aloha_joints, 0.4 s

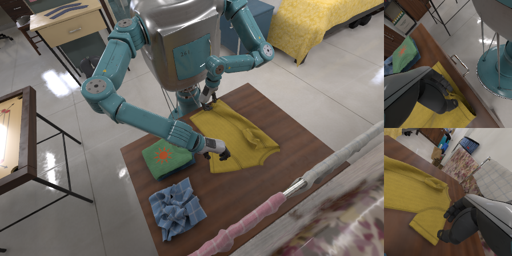R joints 96 45 -99 82 107 -42 -32, 599 -187 802, 0 1 -100, 50 87 1, 32, tips 15 24 124, 21 70 126, 4 70 126. L joints 61 11 -77 116 49 -95 6, 329 -16 755, 0 40 -92, -7 91 40, 21, tips 16 -29 124, 21 -65 125, 4 -65 125. Torso joints 204. Base. Camera 859 -356 1430, -55 21 -81, 51 85 -12
[1.060, 0.199, -1.343, 2.018, 0.861, -1.666, 0.099, 0.22, 0.016, -0.029, 0.124, 0.021, -0.065, 0.125, 0.004, -0.065, 0.125, 1.677, 0.777, -1.734, 1.438, 1.862, -0.730, -0.565, 0.33, 0.015, 0.024, 0.124, 0.021, 0.070, 0.126, 0.004, 0.070, 0.126, 0.204, 0.000, 0.000, 0.000]

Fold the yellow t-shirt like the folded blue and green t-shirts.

[1.023, 0.218, -1.273, 2.056, 0.856, -1.524, 0.069, 0.28, 0.015, -0.027, 0.125, 0.021, -0.067, 0.125, 0.004, -0.071, 0.125, 1.676, 0.777, -1.734, 1.438, 1.862, -0.729, -0.565, 0.33, 0.015, 0.023, 0.124, 0.021, 0.071, 0.126, 0.004, 0.069, 0.125, 0.204, 0.000, 0.000, 0.000]
